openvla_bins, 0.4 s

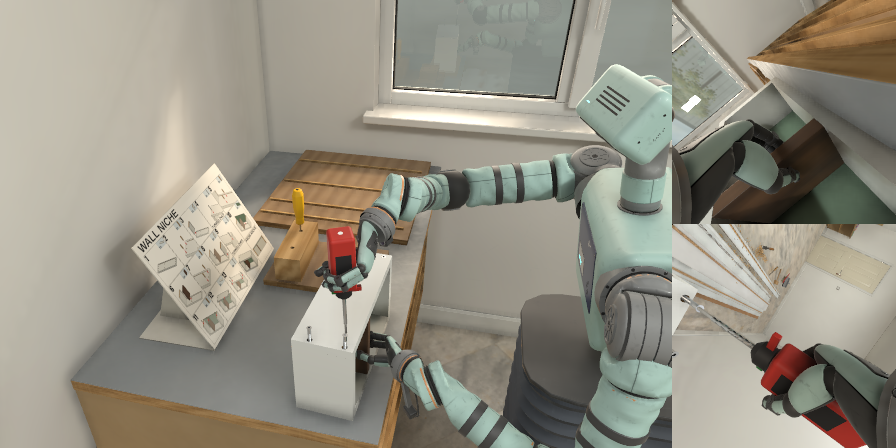R -21 89 925, -91 41 4, 22 57 -79, 12, tips 16 22 106, 18 52 100, 4 41 90. L 42 261 1164, -94 2 33, -28 51 -82, 11, tips 11 -28 104, 19 -52 105, 5 -52 105. Base. Camera 912, -2 -85 -52

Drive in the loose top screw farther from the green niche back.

127 130 127 128 128 129 1 128 128 128 128 128 128 128 128 128 128 128 128 128 128 128 1 128 128 128 128 128 128 128 128 128 128 128 128
